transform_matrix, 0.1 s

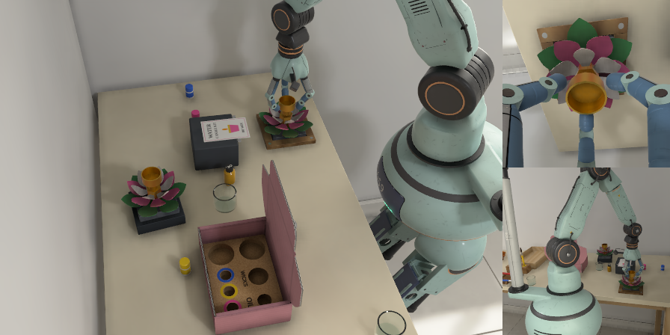R 246 -274 898, -1 0 -100, 81 -59 -1, 49, tips 0 -32 146, 29 16 147, -28 16 147. Base. Camera 573 826 1830, -15 -68 -72, -98 20 1
matrix: 0.590 0.808 -0.006 0.246 0.808 -0.590 0.005 -0.274 0.000 -0.007 -1.000 0.898; gripper: 0.049; thumb: 0.000 -0.032 0.146; index: 0.029 0.016 0.147; middle: -0.028 0.016 0.147
base: 0.000 0.000 0.000

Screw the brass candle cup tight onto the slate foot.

matrix: 0.150 0.989 -0.007 0.246 0.989 -0.150 0.002 -0.274 0.000 -0.007 -1.000 0.899
